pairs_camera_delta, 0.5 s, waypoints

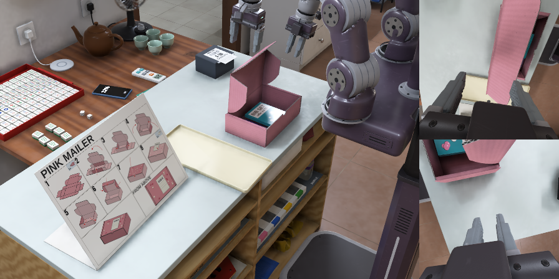R 304 -321 1890, -21 81 55, -80 -47 38, 26. L 114 -311 1672, -7 76 65, 80 43 -42, 78. Base. Camera 1074, -1 -79 -61

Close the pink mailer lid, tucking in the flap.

R: position x=-35 y=-7 z=+25 rotation rx=+15.7 ry=+0.7 rz=+4.4 | L: position x=+9 y=+34 z=+18 rotation rx=-0.4 ry=-0.3 rz=-0.6 | base forward=+0 left=+0 turn_left=+0.0
